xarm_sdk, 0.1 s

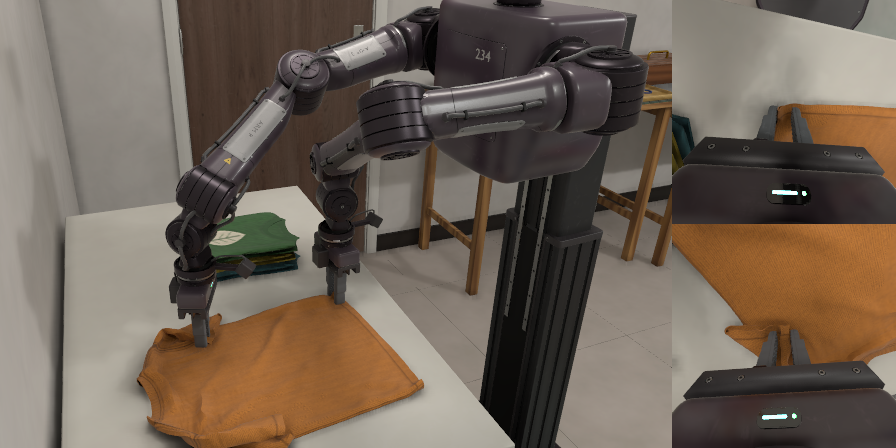R 610 -67 19, 0 0 -100, 41 91 0, 19. L 333 -100 15, 0 1 -100, -2 100 1, 20. Base. Camera 774 839 685, -38 -81 -44, -91 42 1
right.set_servo_cartesian([610.1, -66.7, 19.1, 179.9, 0.1, 156.0])
right.set_gripper_position(143)
left.set_servo_cartesian([333.0, -99.5, 15.4, 179.7, -0.2, -178.7])
left.set_gripper_position(158)
base.move(0.0, 0.0, 0.0)

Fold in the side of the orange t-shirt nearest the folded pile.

right.set_servo_cartesian([610.0, -66.7, 19.0, 179.9, 0.2, 155.9])
left.set_servo_cartesian([332.9, -99.6, 15.3, 179.8, 0.0, -178.7])
base.move(0.1, 0.0, 0.0)
